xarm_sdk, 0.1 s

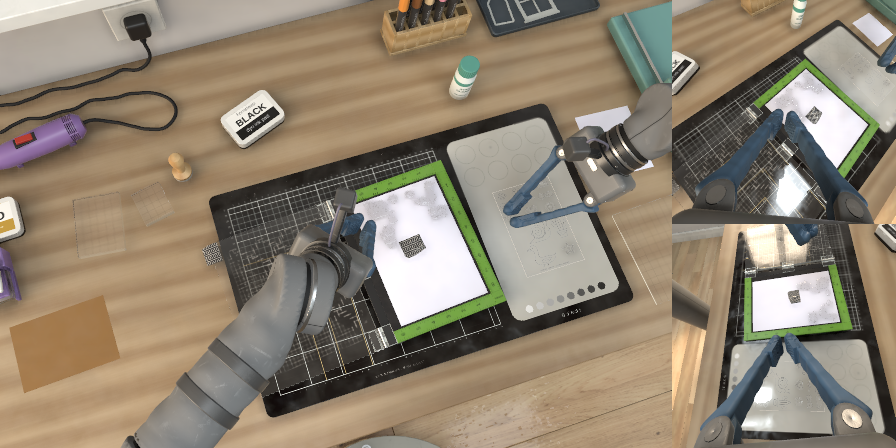R 405 -443 862, 16 63 -76, 97 -24 0, 4. L 530 -244 858, 23 -60 -76, -94 -35 0, 4. Camera 345 -25 1768, 22 -20 -95, -61 -79 3
right.set_servo_cartesian([405.1, -442.8, 862.4, 179.9, -40.3, 76.3])
right.set_gripper_position(27)
left.set_servo_cartesian([529.9, -244.4, 857.5, 179.9, -40.2, -69.2])
left.set_gripper_position(27)

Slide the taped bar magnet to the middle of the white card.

right.set_servo_cartesian([408.2, -432.4, 857.5, 180.2, -39.8, 79.6])
right.set_gripper_position(48)
left.set_servo_cartesian([529.9, -244.5, 857.3, 179.9, -40.2, -69.2])
left.set_gripper_position(48)
